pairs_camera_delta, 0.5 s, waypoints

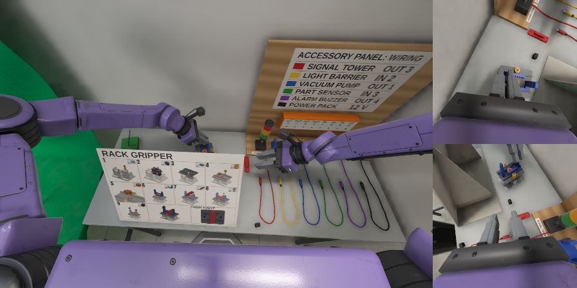R 155 61 613, -69 24 69, 24 -82 52, 28. L -48 -16 718, 54 35 76, 20 83 -52, 9. Base. Head 1 58. Camera 1537, 0 -54 -84

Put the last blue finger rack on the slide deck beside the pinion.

R: position x=+0 y=+0 z=+0 | L: position x=-2 y=+3 z=+4 grip=-9 | base forward=+0 left=+0 turn_left=+0.0
